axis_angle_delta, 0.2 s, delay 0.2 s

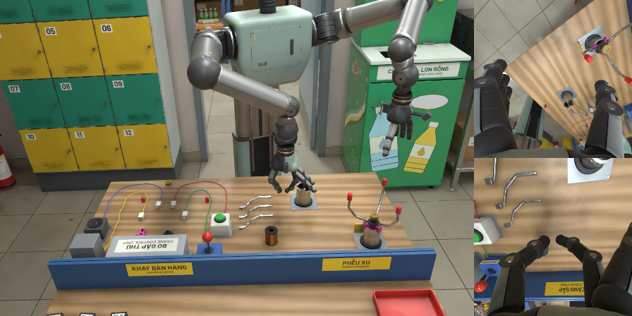R 456 -103 153, 0 -4 -100, 33 94 -4, 8, tips 0 -14 145, 23 103 129, 0 12 146, -23 103 129. L 543 261 303, 0 0 -100, 56 -83 0, 126, tips 0 76 145, 23 -74 147, 0 -74 147, -23 -74 147. Base. Camera 1565 -572 996, -83 23 -51, 30 95 -5

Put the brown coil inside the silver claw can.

right position: 3.9 -3.9 -1.4; rotation: 0.03 0.01 -1.00 13.0; gripper: 4.3; thumb: 0.0 -1.8 0.0; index: 0.0 0.0 -0.1; middle: 0.0 1.9 0.0; ring: 0.0 0.0 -0.1
left position: 0.0 0.0 0.0
base: 0.0 0.0 0.0
